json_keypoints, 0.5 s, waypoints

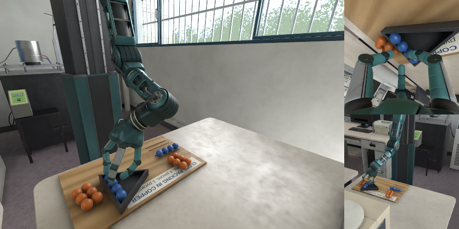R 321 -243 75, -10 -45 -89, 99 6 -14, 36, tips 0 -28 152, 22 13 151, -22 13 151. Base. Camera 656 -467 396, -51 79 -35, 84 55 1
{"arm": {"points": [332.7, -189.4, 181.4, 293.8, -244.9, 78.6, 348.8, -241.6, 71.1], "thumb": [0.0, -27.8, 151.8], "index": [21.8, 12.6, 151.0], "middle": [-22.0, 12.7, 150.7]}, "base": [0.0, 0.0, 0.000]}

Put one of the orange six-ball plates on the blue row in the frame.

{"arm": {"points": [342.8, -237.6, 193.3, 279.6, -261.2, 78.1, 384.5, -311.5, 90.2], "thumb": [0.0, -57.0, 152.6], "index": [49.3, 28.7, 152.4], "middle": [-49.1, 28.5, 152.3]}, "base": [-0.1, 0.0, 0.000]}
